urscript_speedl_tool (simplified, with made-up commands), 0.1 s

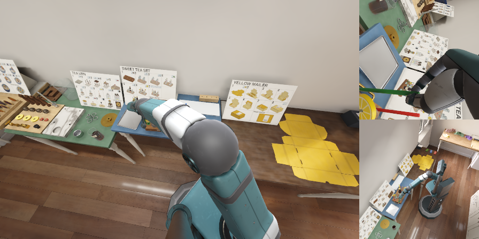R -234 573 435, 11 86 50, -96 -4 28, 0, tips 17 37 124, 16 55 126, 6 44 66. Base. Head 44 57. Camera 792, 0 84 54, 100 0 0

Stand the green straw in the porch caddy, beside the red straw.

speedl(in_tool([-0.026, -0.017, 0.028, 0.08, 0.02, -0.06]), a=5)
rq_move(255)
set_thumb([0.000, 0.000, 0.000])
set_index([0.000, 0.000, 0.000])
set_middle([0.000, 0.000, 0.000])
set_base([0.000, 0.000, 0.00])
set_head([0.00, 0.00])
